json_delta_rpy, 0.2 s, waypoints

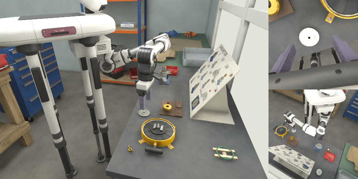R 268 -429 82, -1 -1 -100, -76 -65 1, 78. Base. Camera -81 -1014 526, 39 78 -48, 89 -46 -3

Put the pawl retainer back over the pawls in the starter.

{"arm": {"position": {"x": 3.2, "y": 15.3, "z": -25.2}, "rotation": {"roll": 0.4, "pitch": 0.1, "yaw": 0.0}}, "base": {"forward": -0.1, "left": 0.0, "turn_left": 0.0}}
